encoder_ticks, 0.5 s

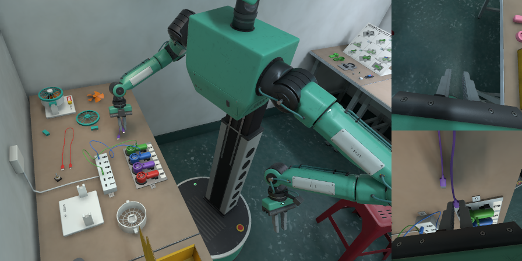R joints -38 39 14 103 65 -65 -79, 275 -461 77, 16 35 -92, -93 38 -2, 11. L joints -12 79 -65 140 -3 -90 -29, 166 438 193, 20 51 -84, 93 -37 -1, 22. Torso joints 846. Base. Camera 795 530 1126, -54 -49 -69, -73 67 9
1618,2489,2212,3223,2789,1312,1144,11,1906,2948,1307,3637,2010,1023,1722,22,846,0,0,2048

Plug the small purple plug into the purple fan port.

1690,2592,2118,3337,2649,1183,1213,0,1906,2948,1307,3636,2009,1024,1722,22,846,0,0,2048
